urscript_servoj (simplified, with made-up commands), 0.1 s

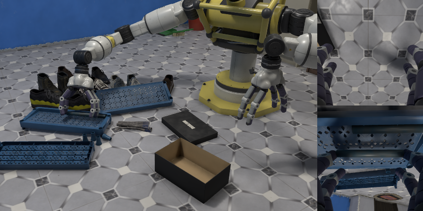R joints 75 55 -50 78 73 -63 -104, 977 -604 105, 39 20 -90, -46 89 0, 174, tips 29 -102 234, 29 98 234, -29 90 236, -29 -90 236. L joints 105 62 -77 128 88 -96 43, 630 378 286, 0 0 -100, -92 38 1, 202, tips 29 117 235, 29 -117 235, -29 -117 235, -29 117 235. Torso joints 18. Camera 1993 782 1022, -70 -54 -47, -61 79 0
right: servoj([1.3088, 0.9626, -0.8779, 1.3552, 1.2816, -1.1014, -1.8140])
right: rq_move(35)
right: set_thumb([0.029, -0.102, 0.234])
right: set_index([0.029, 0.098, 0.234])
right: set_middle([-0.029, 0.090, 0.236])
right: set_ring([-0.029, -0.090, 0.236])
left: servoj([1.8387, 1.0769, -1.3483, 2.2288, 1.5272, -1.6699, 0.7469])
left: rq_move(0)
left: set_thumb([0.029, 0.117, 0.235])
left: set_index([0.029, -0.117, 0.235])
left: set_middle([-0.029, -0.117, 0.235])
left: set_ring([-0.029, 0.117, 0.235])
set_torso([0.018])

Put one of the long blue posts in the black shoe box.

right: servoj([1.3637, 0.9667, -0.8908, 1.3933, 1.2797, -1.1522, -1.7630])
right: rq_move(54)
right: set_thumb([0.029, -0.095, 0.236])
right: set_index([0.029, 0.089, 0.236])
right: set_middle([-0.029, 0.088, 0.236])
right: set_ring([-0.029, -0.088, 0.236])
